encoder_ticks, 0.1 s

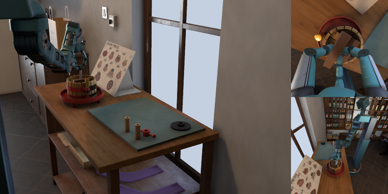R joints -65 56 73 15 -93 146, 326 547 199, 16 -1 -99, 19 -98 4, 21, tips 0 -28 153, 13 7 148, -12 7 149. Torso joints 582. Base. Camera 67 -1293 678, 32 88 -34, 94 -34 0
1307,2681,2882,2221,994,3713,21,0,-28,153,13,7,148,-12,7,149,582,0,0,2048

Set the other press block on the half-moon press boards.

1307,2675,2880,2221,1001,3711,7,0,-8,145,2,1,142,0,-1,141,582,0,0,2048
